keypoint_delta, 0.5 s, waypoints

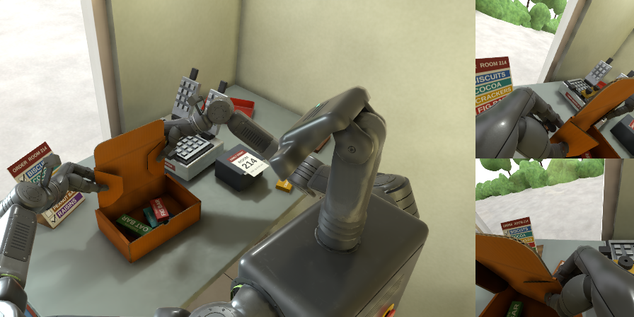R -174 706 869, -45 65 -62, -78 5 62, 2, tips 13 29 124, 20 45 124, 3 47 124, -13 52 120, -27 49 109. L -295 705 755, 73 52 45, 52 0 -85, 20, tips 14 -16 124, 21 -50 126, 4 -52 125, -13 -51 122, -28 -53 110. Base. Camera 870, 5 63 78, 100 -8 0

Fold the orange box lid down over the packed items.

R530508458469515540476503532t498522492i500494497m503492495r500500500l500500500 L525507476468519530493506497t503471494i498516493m500508497r500504499l500504500 B500500500
